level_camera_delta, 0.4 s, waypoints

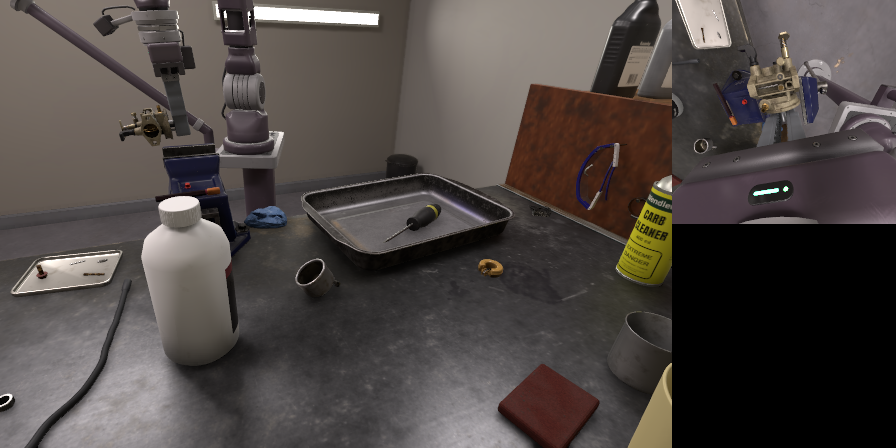R -282 169 700, 7 100 3, -41 0 91, 11. Camera 1256, 2 46 89, 100 -3 0

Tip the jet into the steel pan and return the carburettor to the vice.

R600500500501500499489
